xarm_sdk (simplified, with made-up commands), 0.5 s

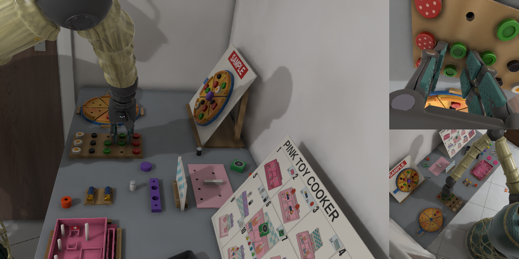R 635 -120 38, 10 28 -96, -93 36 1, 33. Camera 280 -1102 683, 47 73 -50, 87 -48 11
arm.set_servo_cartesian([634.6, -120.5, 38.1, 179.6, 17.1, -111.0])
arm.set_gripper_position(250)

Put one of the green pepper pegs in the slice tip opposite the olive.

arm.set_servo_cartesian([634.3, -120.0, 44.6, 179.6, 17.1, -111.0])
arm.set_gripper_position(136)
